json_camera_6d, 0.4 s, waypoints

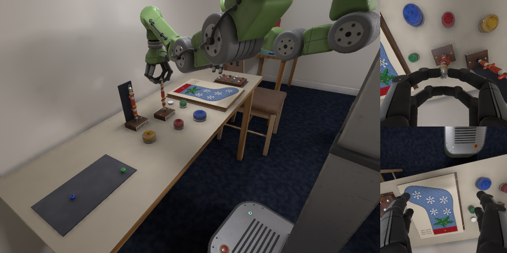R 173 -287 947, 2 83 55, -67 42 -61, 126, tips 18 -74 147, 18 74 147, -18 74 147, -18 -74 147. L -138 -199 895, 2 83 55, -76 37 -53, 7, tips 19 12 130, 18 -11 130, -18 -5 129, -18 5 130. Base. Camera 495, -2 -83 -55
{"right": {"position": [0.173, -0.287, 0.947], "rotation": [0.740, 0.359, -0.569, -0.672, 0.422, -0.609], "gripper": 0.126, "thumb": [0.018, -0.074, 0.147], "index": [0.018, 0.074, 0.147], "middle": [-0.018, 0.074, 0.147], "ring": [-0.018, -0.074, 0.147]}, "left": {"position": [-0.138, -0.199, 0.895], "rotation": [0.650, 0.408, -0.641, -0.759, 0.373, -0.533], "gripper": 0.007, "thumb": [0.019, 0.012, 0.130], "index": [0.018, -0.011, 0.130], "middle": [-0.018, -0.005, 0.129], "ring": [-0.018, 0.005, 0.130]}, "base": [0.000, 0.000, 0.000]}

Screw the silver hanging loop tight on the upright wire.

{"right": {"position": [0.173, -0.287, 0.947], "rotation": [0.740, 0.359, -0.568, -0.672, 0.422, -0.609], "gripper": 0.126, "thumb": [0.018, -0.074, 0.147], "index": [0.018, 0.074, 0.147], "middle": [-0.018, 0.074, 0.147], "ring": [-0.018, -0.074, 0.147]}, "left": {"position": [-0.122, -0.201, 0.898], "rotation": [-0.212, 0.544, -0.812, -0.977, -0.100, 0.188], "gripper": 0.000, "thumb": [0.018, -0.008, 0.115], "index": [0.018, 0.020, 0.106], "middle": [-0.018, 0.023, 0.105], "ring": [-0.018, -0.022, 0.106]}, "base": [0.000, 0.000, 0.000]}
